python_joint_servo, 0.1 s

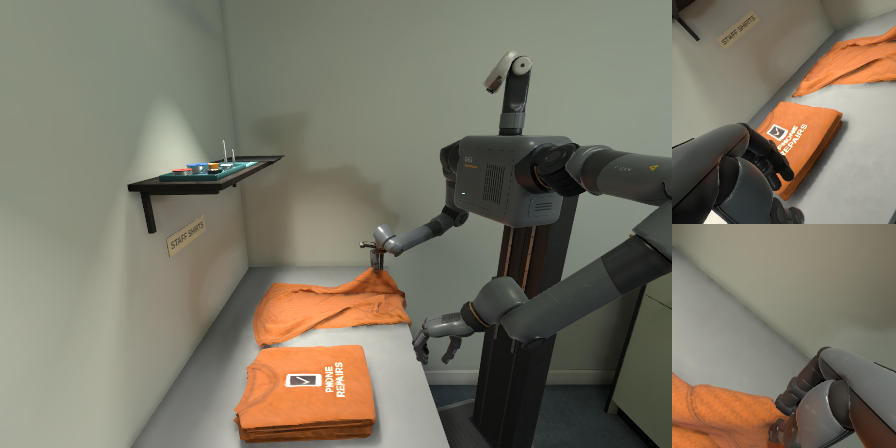R joints -25 23 -16 111 -16 -99 120, 301 -400 115, 1 1 -100, -26 -97 -1, 0, tips 16 35 124, 24 50 125, 6 51 125, -13 47 121. L joints 40 92 -89 113 -68 -1 141, 420 251 203, 7 -6 -100, -80 59 -9, 28, tips 17 -24 124, 26 -69 125, 6 -69 125, -15 -69 121. Torso joints 870. Base. Camera 808 785 722, -26 -92 -29, -96 27 -2
right.servo_j([-0.430, 0.407, -0.274, 1.938, -0.282, -1.728, 2.094])
right.gripper.move(0.000)
right.move_thumb(0.016, 0.035, 0.124)
right.move_index(0.024, 0.050, 0.125)
right.move_middle(0.006, 0.051, 0.125)
right.move_ring(-0.013, 0.047, 0.121)
left.servo_j([0.703, 1.614, -1.561, 1.969, -1.192, -0.019, 2.465])
left.gripper.move(0.028)
left.move_thumb(0.017, -0.024, 0.124)
left.move_index(0.026, -0.069, 0.125)
left.move_middle(0.006, -0.069, 0.125)
left.move_ring(-0.015, -0.069, 0.121)
torso.move(0.870)
base.move(0.000, 0.000, 0.000)

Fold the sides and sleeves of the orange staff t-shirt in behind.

right.servo_j([-0.460, 0.437, -0.210, 1.939, -0.246, -1.683, 2.056])
right.move_thumb(0.020, 0.066, 0.111)
right.move_index(0.023, 0.033, 0.117)
right.move_middle(0.006, 0.042, 0.121)
right.move_ring(-0.012, 0.047, 0.121)
left.servo_j([0.705, 1.614, -1.563, 1.968, -1.192, -0.019, 2.465])
left.move_thumb(0.016, -0.024, 0.123)
left.move_index(0.025, -0.069, 0.124)
left.move_ring(-0.014, -0.069, 0.121)
